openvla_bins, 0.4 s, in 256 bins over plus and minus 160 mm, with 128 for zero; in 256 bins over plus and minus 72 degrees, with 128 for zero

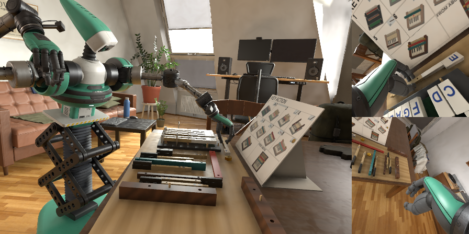R -358 -105 666, -4 98 20, 83 14 -53, 21, tips 15 29 125, 24 65 126, 7 65 126, -10 40 66, -21 39 60. L 234 115 1116, -1 98 22, -100 -2 5, 9, tips 15 -35 124, 24 -59 125, 6 -58 125, -10 -40 64, -21 -40 58. Base. Camera 352, 5 -98 -20

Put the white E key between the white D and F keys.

128 128 128 128 128 128 56 128 128 128 128 128 128 128 128 128 128 128 128 128 128 128 129 97 122 128 128 128 0 128 128 128 128 128 128 128 128 128 128 128 126 128 128 126 128 128 128
